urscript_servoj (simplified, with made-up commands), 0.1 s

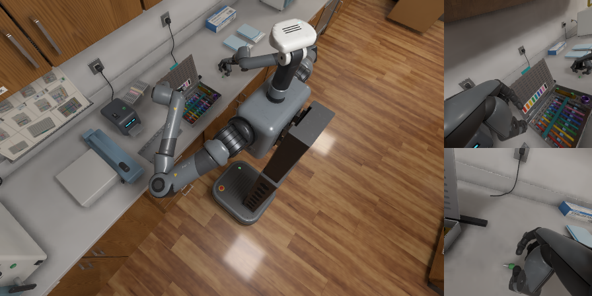R joints 10 73 -39 110 40 -41 72, 543 -324 30, -1 31 -95, 95 -29 -11, 11, tips 17 27 108, 26 66 109, 6 44 75, -13 40 67. L joints 19 67 -18 139 60 -66 45, 495 140 253, -2 -27 -96, -93 35 -8, 11, tips 17 -27 123, 25 -65 125, 6 -44 75, -13 -40 67. Torso joints 757. Base. Camera -122 539 1121, 26 -36 -90, -76 -65 4
right: servoj([0.1784, 1.2717, -0.6803, 1.9283, 0.6903, -0.7236, 1.2647])
right: rq_move(226)
right: set_thumb([0.017, 0.027, 0.108])
right: set_index([0.026, 0.066, 0.109])
right: set_middle([0.006, 0.044, 0.075])
right: set_ring([-0.013, 0.040, 0.067])
left: servoj([0.3378, 1.1623, -0.3128, 2.4216, 1.0557, -1.1528, 0.7881])
left: rq_move(227)
left: set_thumb([0.017, -0.027, 0.123])
left: set_index([0.025, -0.065, 0.125])
left: set_middle([0.006, -0.044, 0.075])
left: set_ring([-0.013, -0.040, 0.067])
set_torso([0.757])
set_base([0.000, 0.000, 0.0000])

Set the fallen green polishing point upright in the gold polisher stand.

right: servoj([0.2122, 1.2367, -0.7268, 1.9456, 0.5275, -0.8426, 1.2684])
right: set_middle([0.006, 0.044, 0.076])
left: servoj([0.3368, 1.1626, -0.3119, 2.4221, 1.0560, -1.1523, 0.7879])
left: set_middle([0.006, -0.044, 0.076])
set_base([0.000, 0.000, -0.0001])
